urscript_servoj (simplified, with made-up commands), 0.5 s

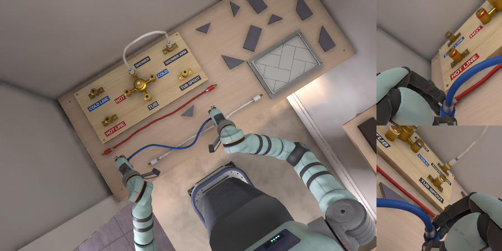R joints 34 19 -30 108 40 -119 88, 505 -129 93, 7 -7 -100, 98 -17 8, 13, tips 13 26 105, 18 51 106, 4 51 106. L joints 29 28 -17 104 35 -100 69, 549 254 93, 15 9 -98, -96 -21 -17, 12, tips 13 -25 104, 19 -50 106, 3 -49 106. Torso joints 316. Base. Camera 452 27 1147, 8 -5 -100, -55 -84 0
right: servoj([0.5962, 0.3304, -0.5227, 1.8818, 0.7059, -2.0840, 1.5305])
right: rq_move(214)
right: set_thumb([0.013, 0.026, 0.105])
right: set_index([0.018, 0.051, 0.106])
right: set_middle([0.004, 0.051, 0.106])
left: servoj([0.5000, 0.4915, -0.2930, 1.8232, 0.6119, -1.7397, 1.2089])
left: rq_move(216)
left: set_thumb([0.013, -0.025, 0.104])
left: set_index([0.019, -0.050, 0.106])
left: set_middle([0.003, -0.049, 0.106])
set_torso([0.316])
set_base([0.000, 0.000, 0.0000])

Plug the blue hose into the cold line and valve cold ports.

right: servoj([0.6791, 0.3286, -0.4108, 1.7617, 0.7634, -1.7723, 1.5127])
right: rq_move(255)
right: set_thumb([0.015, 0.044, 0.099])
right: set_index([0.017, 0.040, 0.102])
right: set_middle([0.004, 0.045, 0.103])
left: servoj([0.6845, 0.4137, -0.2151, 1.5509, 0.6394, -1.4970, 1.2669])
left: rq_move(253)
left: set_thumb([0.015, -0.044, 0.098])
left: set_index([0.017, -0.037, 0.101])
left: set_middle([0.004, -0.043, 0.103])
